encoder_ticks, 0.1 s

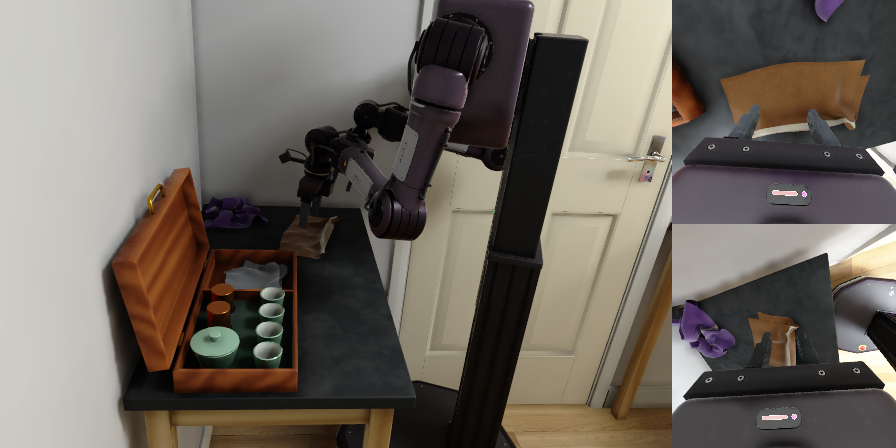R joints -25 9 -14 132 8 -89 89, 357 -165 111, 27 4 -96, -95 -17 -27, 35. L joints 9 6 -53 100 42 -97 10, 392 -7 65, 13 -1 -99, -3 -100 1, 69. Torso joints 836. Base. Camera -9 1132 600, 25 -87 -41, -95 -30 6
1759,2153,1886,3547,2136,1031,3065,35,2145,2118,1440,3191,2531,939,2162,69,836,0,0,2048

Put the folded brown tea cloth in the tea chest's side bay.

1772,2143,1893,3547,2134,1007,3055,37,2153,2085,1455,3156,2556,937,2203,71,836,0,0,2048
